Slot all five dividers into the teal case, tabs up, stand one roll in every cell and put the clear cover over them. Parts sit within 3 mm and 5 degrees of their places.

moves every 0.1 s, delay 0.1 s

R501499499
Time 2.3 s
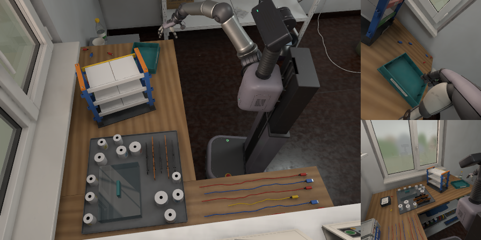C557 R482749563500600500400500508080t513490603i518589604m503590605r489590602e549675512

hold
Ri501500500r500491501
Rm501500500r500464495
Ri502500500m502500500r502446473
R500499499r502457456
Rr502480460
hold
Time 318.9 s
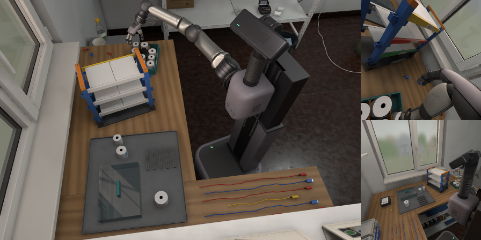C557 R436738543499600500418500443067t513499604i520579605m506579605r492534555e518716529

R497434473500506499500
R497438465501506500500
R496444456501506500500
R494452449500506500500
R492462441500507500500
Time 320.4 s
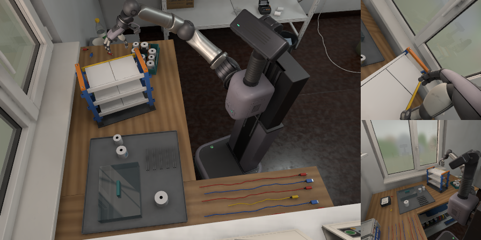C557 R427698476500600500405500469067t513499604i520579605m506579605r492534555e506695507

R491502429500507501500
R491504429500508501500
R491507430500508500500
R491512431500507500500
R492519432500507500500
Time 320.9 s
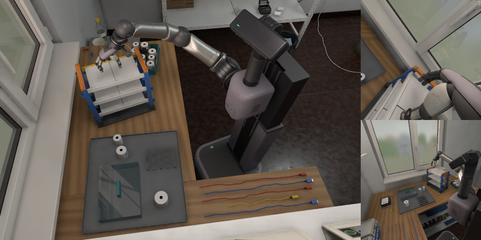C557 R423699447500600500402500480067t513499604i520579605m506579605r492534555e500691489

R493528436500507501500
R493537441499507501500e491514460
R494546450499506501500e489519470
R495553457500506501500e490522477
R497560466500506500500e490523487
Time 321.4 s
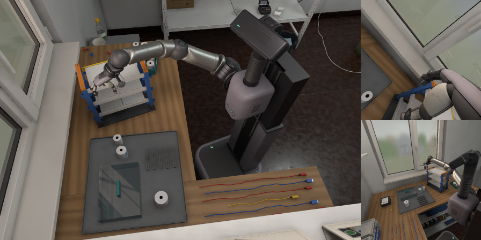C557 R419712421500600500400500490067t513499604i520579605m506579605r492534555e496694470

R498564474500506500500e490524492
R499567482500506500500
R500569487500505501500
R500569492500505501500
R501570495499506500500e492527501
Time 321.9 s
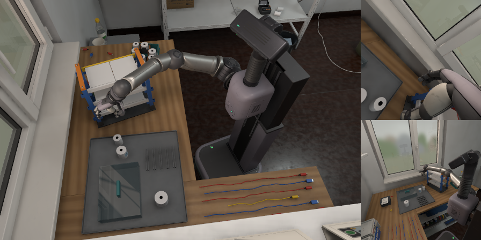C557 R418739410500600500400500499067t513499604i520579605m506579605r492534555e493703466

R501569497499506500500e492529499
R501567498500505500500e494529497
R502558499500504500500e495525496
R502548499500503500500e497523496
R502534500e498516497
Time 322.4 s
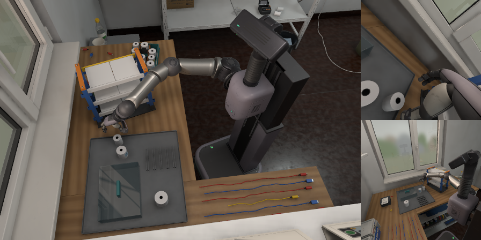C557 R417768409500600500400500506067t513499604i520579605m506579605r492534555e490715465

R501522500
R501511500
hold
hold
hold
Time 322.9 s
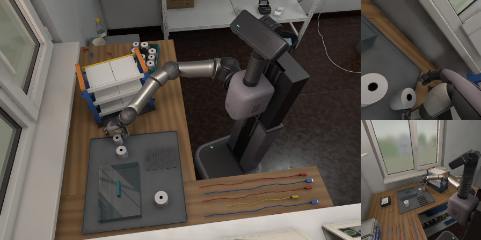C557 R418778409500600500400500508067t513499604i520579605m506579605r492534555e489719464

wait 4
R501498501
hold
hold
R502499500
hold
hold
R501504500t500506500i500496500m500495500
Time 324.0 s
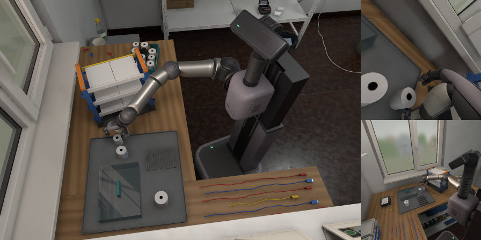C557 R418778409500600500400500508067t513499604i520579605m506579605r492534555e489719465

R501509500
R501515500t500506500i500496500m500495500
R501518500t500501500i499500500m500499500
R501515500t500506500i500497500m500497500
R501510499t500502500
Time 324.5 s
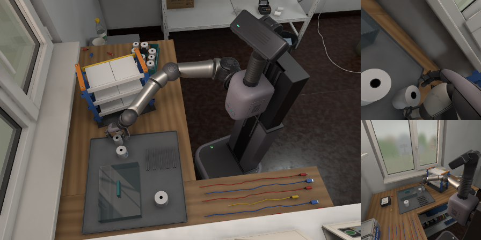C557 R418783409500600500400500508056t513505604i520575605m505574605r492534555e489721464

R501504499t500506500m500497500
Rt500499500m500499500
hold
hold
R502500500t500505500i500495500m500495500
hold
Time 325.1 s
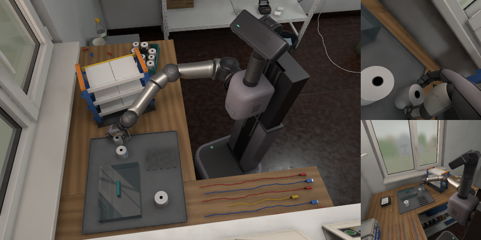C557 R417785409500600500400500508051t513508604i520572605m505571605r492534555e489722464

R501500500i500495500m500495500
Rt500504500i500495500m500495500
Rt499504500i500495500m500495500
Ri500495500m500495500
Rt500499500i500495500m500499500
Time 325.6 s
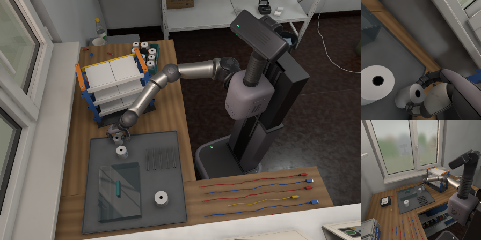C557 R417785409500600500400500508037t513513605i520564606m505564605r492534555e489722464

Rt500504499i500498499m500498499
Rt501512498i499496499m500495498r500500498
Rt502517497i499495499m500494498
Ri499494499r500500497
R502497499i499492499m500492499
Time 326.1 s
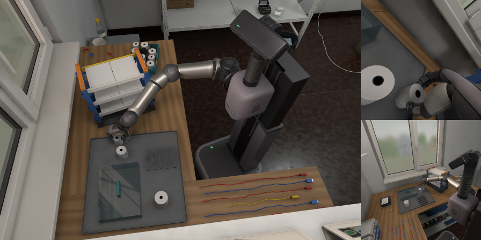C557 R417785409500600500400500508035t513515604i520563605m505563605r492534553e489722464

R502489499t501515497m500492498r500500498
R501477500r500500498
R501460500e501482505
R501445500t501517497i499492498r500500498e502478506
R501435500i499491498m500492497r500500498e503474504
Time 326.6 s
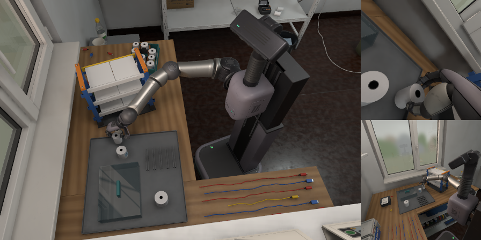C557 R418777409500600500400500508035t513515604i520562605m505562605r492534550e489719464

R501430500500501500500e505472500
R501429500500502500500r500501498e506473496
R502428500
R502428501500502500500
R503428502501503500500
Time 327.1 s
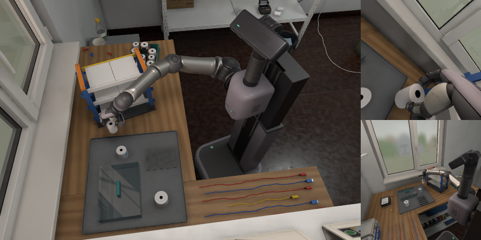C557 R417749409500600499400500510034t513515604i520562605m506562605r492535548e491708465

R504429504500503500500m499492498r500501499
R506430507500503500500
R508431512500503500500
R511432517500503500500
R514435524500504500500e512478497
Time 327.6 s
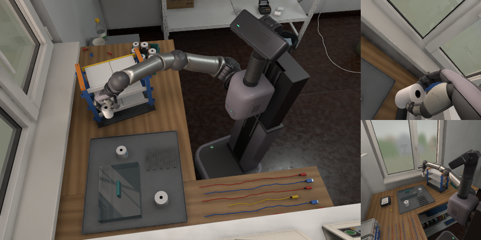C557 R419719412501600500401501514034t513515604i520562605m505562605r492536547e496697458

R516439531500504500500
R519446539500504500500
R521453547500504500500
R523461554501505500500t500518496
R523469559501505500500
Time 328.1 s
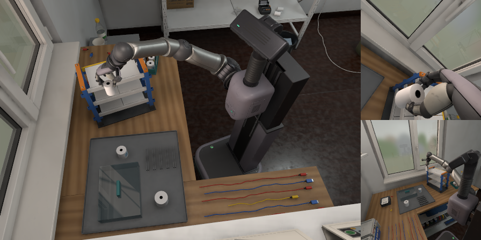C557 R425696427501600499402501520034t513515604i520562605m505562605r492536547e501687464

R521478562500505500500e509492559
R520485564500506500500e510498559
R518490566500506500500e511503556
R515493567500506500500e513505552
R513496568500506500500e513508548
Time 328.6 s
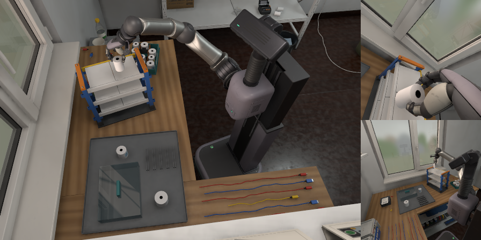C557 R433689454500600499404500528034t512515604i520562605m505562605r492536547e505683488

R510497568501507500500e513510542
R507499568501507500500
R504499568501507500500
R501500569500508500500
R498501569500508500500
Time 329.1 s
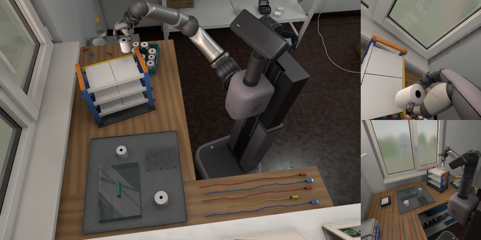C557 R436688483500600500407500537034t512515604i520562605m505562605r492536547e511687506

R495503568500508500500
R493505567500508500500e502511513
R490509566501508500500
R488514566501508500500
R486521563501508500500
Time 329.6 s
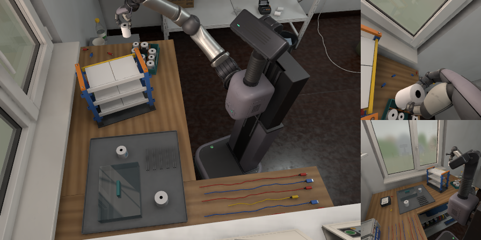C557 R433690512500600499412500547034t512515604i520562605m505562605r492536547e513691513

R486528559501509500500
R485537553501509500500
R485545547500509500500
R487553539500508500500
R490558531500508500500
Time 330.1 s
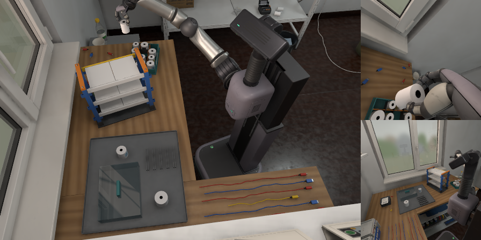C557 R426705536501600500418501558034t512515604i520562605m505562605r492536547e511696515

R492563523501508501500
R494565517501508501500e506533521
R496567511500508501500
R498567507500508500500
R500568504500508500500
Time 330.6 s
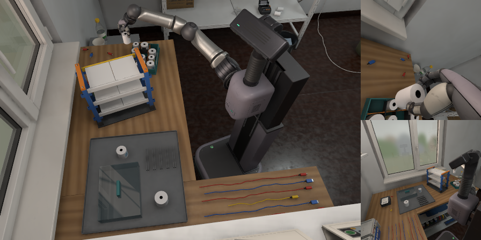C557 R423732545500600500426500567034t512515604i520562605m505562605r492536547e513708523

R501568501500508500500
R501568500500508500500
R501566500500508500500
R501558499
R501547499
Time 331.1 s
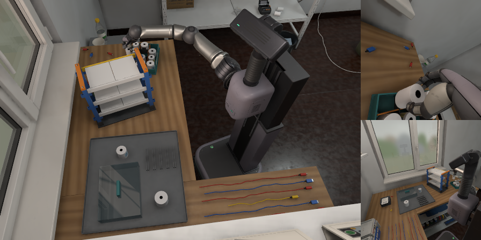C557 R422761546501600500434500575034t512515604i520562605m505562605r492536547e514717527

R502533499
R502521499
R502511499
hold
hold
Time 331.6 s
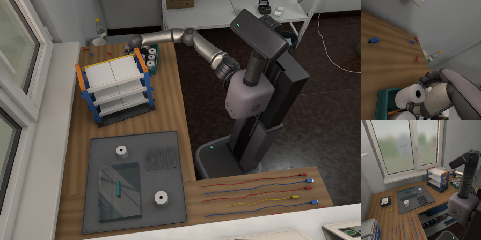C557 R423773546500600500435500576034t512515604i520562605m505562605r492536547e514720527

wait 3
R500499499
R499500499
R500501499
R500503499
R501504500
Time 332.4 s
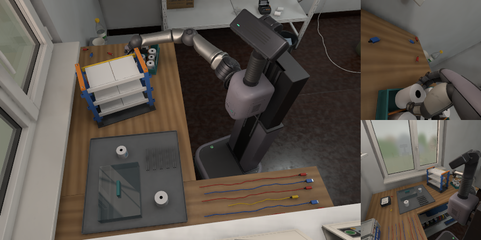C557 R422774546500600500435500576034t512515604i520562605m505562605r492536547e513720526

R501505500
R501505499
R501506499t502518496m501492498
R501506499
R501506499
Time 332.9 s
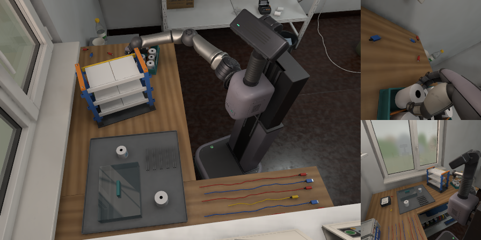C557 R422777546500600500435500576034t512515604i520562605m505562605r492536547e513721526

R501506499
R501506499
R501506499
R501506500
R501506500
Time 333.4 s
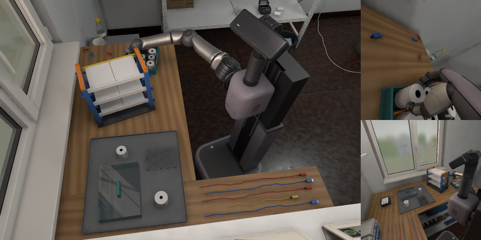C557 R423780546500600500435500576034t512515604i520562605m506562605r492536547e513721526

R501506499
R501506499
R501506499
R501506499
R501506499
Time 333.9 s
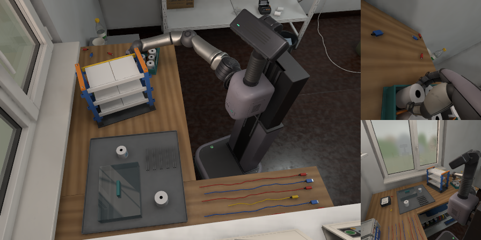C557 R423783546500600500435500576034t512515604i520562605m506562605r492536547e512722525

R501506499
R501506499
hold
Rt503518496
R501501500
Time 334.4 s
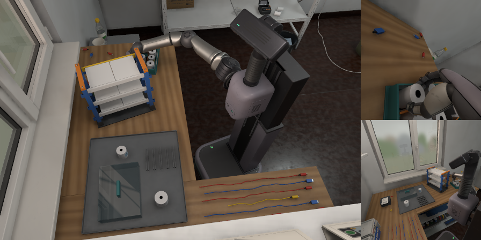C557 R423785546500600500435500576034t512515604i520562605m506562605r492536547e512722525

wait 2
R500500500t501514498i499493499m500494499
Rt500505500i500497500m500498500
R500499499t500499500i500501500m500501500
Rt500498500i500502500m500502500e500504501
Rt500497500i500503500m500503500
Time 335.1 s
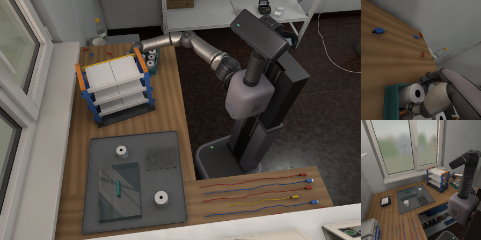C557 R422785546500600500435500576036t514514605i520563605m506563605r492536547e512722525

Rt500496500i500504500m500504500
Rt500490500i500511500m500511500r500499503
R501497499t499491500i500510500m500510500r500499504
R501489500r500500505
R501477500r500499505
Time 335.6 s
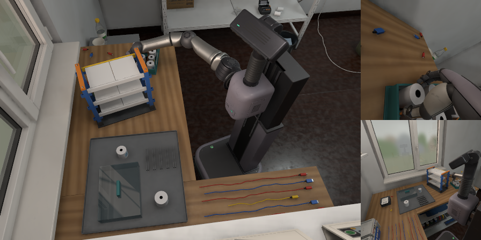C557 R422785546500600500435500576056t513505605i520573606m506573606r492535549e512723525

R501459499r500499504
R501445499r500499503
R501435499500497500500
R502430499500494500500r500500501
R502429499500492500500
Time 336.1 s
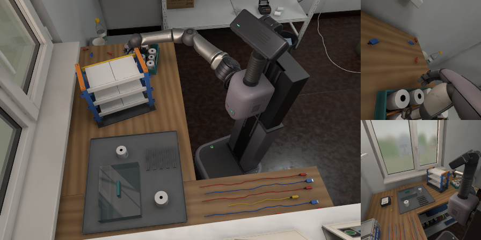C557 R422769546500600500434500576061t513502605i520575605m506576605r492534555e514720527

R502428498500491500500
R501429495500490500500
R501430492500490500500
R501431488501490500500e491476486
R501432483501490500500e490476483
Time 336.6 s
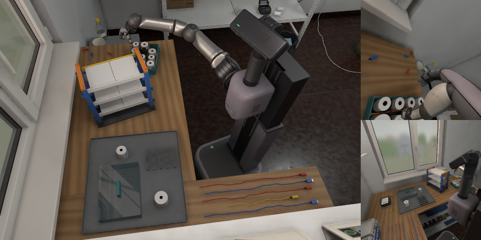C557 R423739545500600500425500566061t513502605i520575605m506576605r492534555e514712525

R501436475500490500500
R501439467500490500500
R502445458500489500500
R502452450500489500500
R502461443500490500500
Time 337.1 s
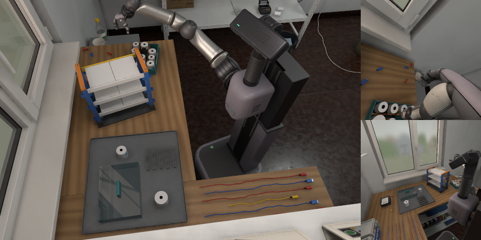C557 R423713534500600500416500555061t513502605i520575605m506576605r492534555e511701517

R502469438500490500500
R502477435500490500500
R502483433500489500500e495492486
R502488432500490500500
R502492430500489500500
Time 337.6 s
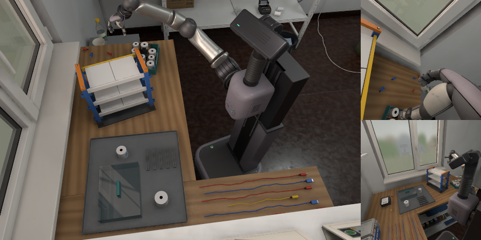C557 R423700509500600500409500541061t513502605i520575605m506576605r492534555e509694511

R502494430500490500500
R503496430500490500500
R503498430500490500500
R502499430500489500500e490495474
R502499430500489500500e489496471
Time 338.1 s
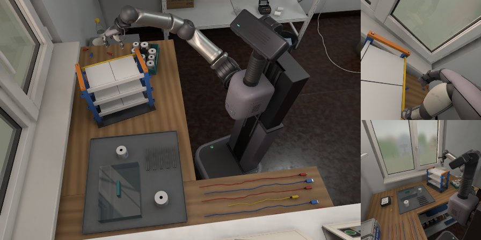C557 R424698480500600501404500527061t513502605i520575605m506576605r492534555e506690502

R502499430499489500500
R502500430499489500500
R502501430499490500500
R503502430500490500500
R503504430500490500500
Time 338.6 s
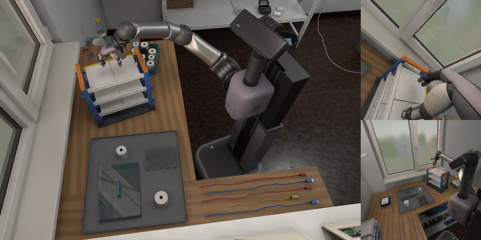C557 R424698451500600500401500512061t513502605i520575605m506576605r492534555e502688488

R502506431500489500500e493503454
R502510431500489500500e494506453
R502515433500489500500e496510454
R502521435500490501500
R503529438499490501500
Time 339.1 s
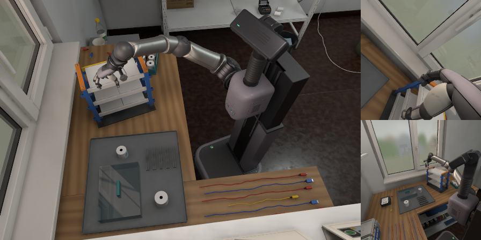C557 R424702422501600501400501496061t513502605i520575605m506576605r492534555e499688469

R502536443499490500500
R502545450499490500500
R502552458500489500500
R502559467500490501500e488525500
R502563476500490500500e487527507
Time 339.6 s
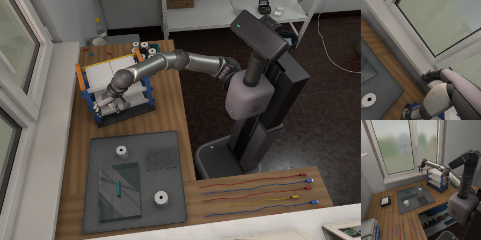C557 R425718399500600500402500482061t513502605i520575605m506576605r492534555e498695456

R502565483499490500500e486528511
R502566489499490500500e487527513
R501567493500490500500e489528513
R502568496500490500500e490528512
R502568498500490500500e491529510
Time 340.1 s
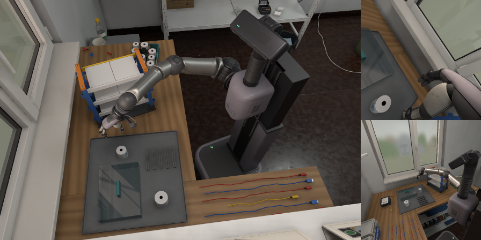C557 R425745392500600500405500468061t513502605i520575605m506576605r492534555e492707460

R502567499500491500500e493531508
R501559500
R501548500
R502533500
R502522500
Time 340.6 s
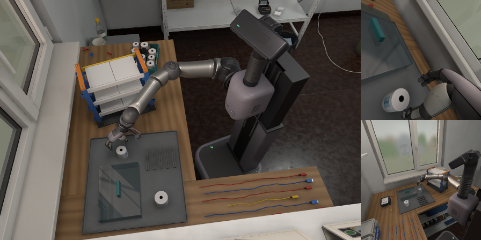C557 R425772391500600500409500458061t513502605i520575605m506576605r492534555e490718462

hold
R501505500
hold
hold
hold
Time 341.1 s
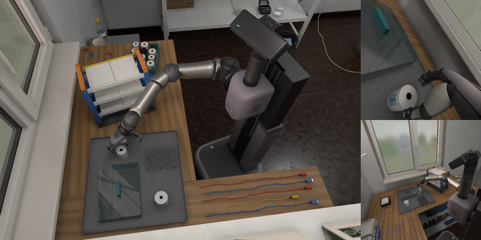C557 R425778391500600500409500458061t513502605i520575605m506576605r492534555e489721462

R501503499
R501508499
R501514499500499500500
R501517499
R501515499
R501510499
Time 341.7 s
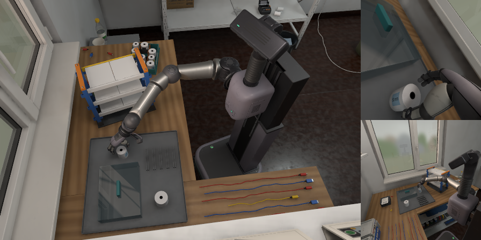C557 R425782391500600500410500457061t513502605i520575605m506576605r492534555e489723461

R501505499
hold
hold
hold
Rt500504500i500496500m499496500
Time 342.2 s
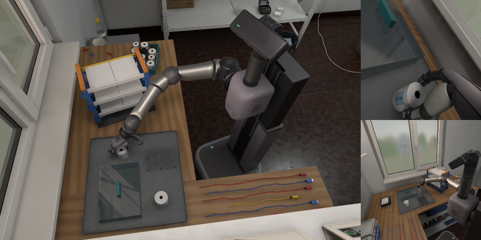C557 R425785391500600500410500457061t513502605i520575605m506576605r492534555e489724461

R501500500t500505500m499495500
Ri500495500m500495500
Rt500504500i500495500m500495500
Rt500504500i500495500m500495500
Rt500504500i500495500m500495500
Rt500499500i500495500m500495500
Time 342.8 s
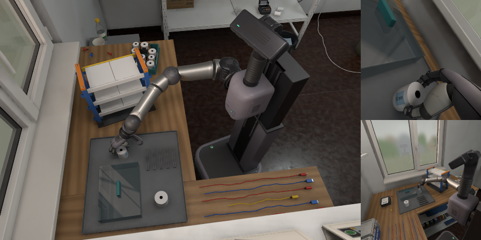C557 R425785391500600500410500457048t513508605i520568605m505568605r492534555e489724461

Rt500503500i499499500m500498500
R502499500t500510500i499497500m500496499r500500499
Rt501518498i499494499m500494498r500500497
Rt501519498i499493499m500493498
Rt501519497i499491499m500490498
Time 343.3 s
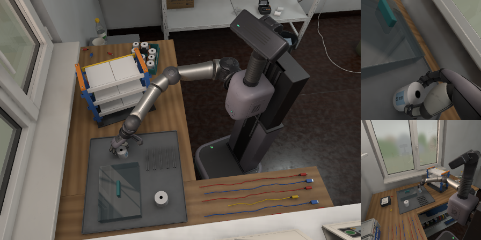C557 R425785391500600500410500457044t513510605i520566605m505567605r492534553e489724461

Rr500500498
Rr500500498
R501493500i499490498r500500498
R501484499
R500468499r500500498e501487504
R501451499e501481505
R501439499e503475505
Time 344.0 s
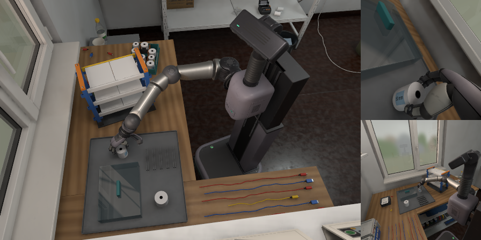C557 R425781391500600500410500457043t513510605i520566605m505566606r492534550e489722461

R501432500i499491499r500501498e504472503
R502430500500501500500e505472500
R502430500500502500500
R502430500500503500500
R502429501500504500500r500501500
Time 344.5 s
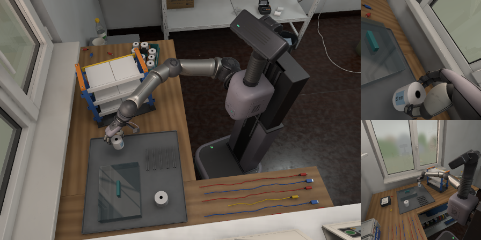C557 R425755391500600500409500458043t513510605i520566605m505566606r492535547e491711462

R502430503500505500500
R503430506500506500500
R503431511500506500500
R505433516500506500500e513478487
R506436524500506500500
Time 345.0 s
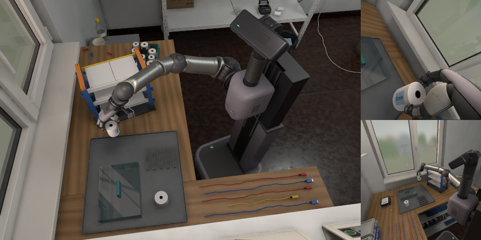C557 R425726393501600500407500464043t513510605i520566605m505566606r492536547e496699456

R507441533500506500500
R508446541501507500500
R509452549501507500500
R510459555500507500500
R510467559500507500500
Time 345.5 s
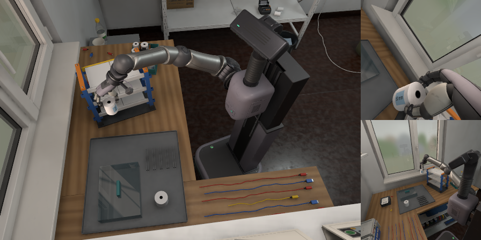C557 R427702407501600500404501473043t513510605i520566605m505566606r492536547e500690459

R511474563500507500500e504490554
R511480564500507500500e505495555
R512484565500507500500e507499555
R512487566500507500500e510501552
R512490567500507500500e511503550
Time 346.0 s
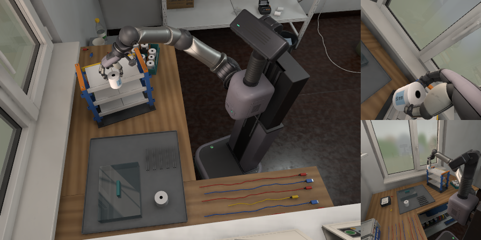C557 R431691433500600500401500483043t513510605i520566605m505566606r492536547e502685481

R512493567501507500500e513506547
R512495567501508500500e514508545
R512496566501508500500e514510542
R512497566500508500500
R512498567500508500500
